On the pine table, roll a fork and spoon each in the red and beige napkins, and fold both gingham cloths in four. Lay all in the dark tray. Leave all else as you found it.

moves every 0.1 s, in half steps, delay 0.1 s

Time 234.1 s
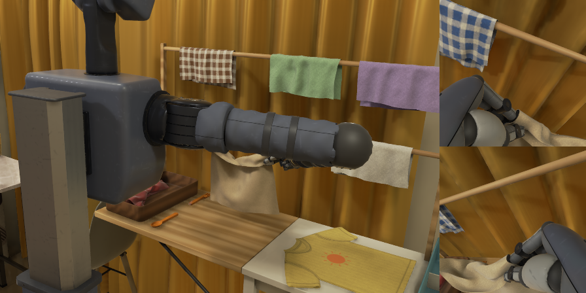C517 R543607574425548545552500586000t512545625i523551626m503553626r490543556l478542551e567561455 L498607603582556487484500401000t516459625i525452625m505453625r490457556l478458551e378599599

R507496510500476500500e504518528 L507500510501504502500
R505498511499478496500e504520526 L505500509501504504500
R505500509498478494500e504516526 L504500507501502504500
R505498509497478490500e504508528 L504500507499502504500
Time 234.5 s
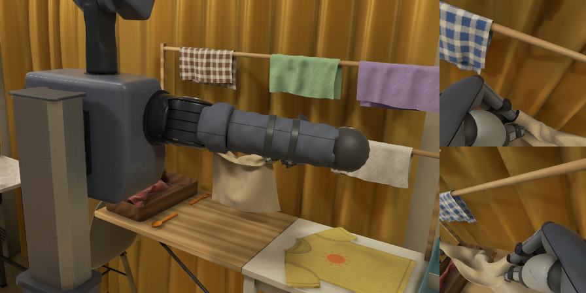C517 R544607576418549531535500594000t512546625i523551626m503553626r490543556l478542551e568564461 L500607605580558485482500402000t516459625i525452625m505453625r490457556l478458551e379597600

R505498511496480487500e505502530 L505498509499504504500e503482510
R505496511495480483500 L505498509501504504500
R503498510494482481500 L502498508502504506500
R503496510496484480500 L502498508502504506500
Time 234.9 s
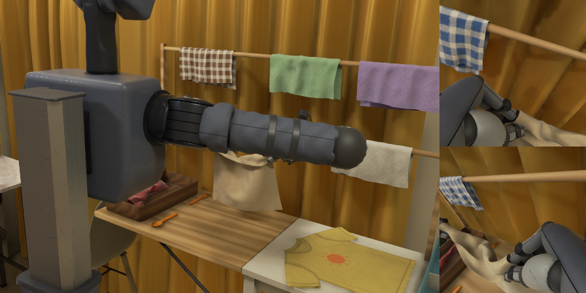C517 R546607577421559516520500598000t512546625i523551626m503553626r490543556l478542551e569565468 L501607607578561483480500402000t516459625i525452625m505453625r490457556l478458551e380594601

R503496510498486480500 L504498507501504504500
R503498510499490482500 L506500507501504504500
R505498509497496482500 L505500509501504504500
R504498507497502482500 L505500511501504504500
